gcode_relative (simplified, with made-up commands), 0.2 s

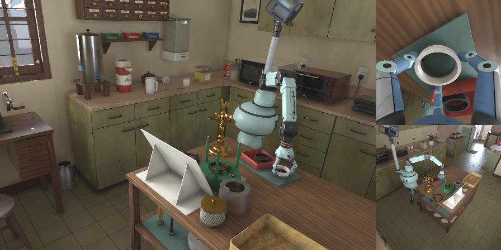R 197 -604 49, -1 1 -100, -100 3 1, 86, tips 0 -52 147, 45 25 147, -43 24 147. Base. Camera 218 -2059 846, -35 86 -38, 92 39 5

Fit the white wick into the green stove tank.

G91 G1 X0.0 Y0.3 Z26.0 A-0.3 B-0.1 C0.0 S70.6
M100 (thumb) 0.0 5.2 -1.2
M100 (index) -5.6 -3.3 -1.4
M100 (middle) 5.2 -3.2 -1.4
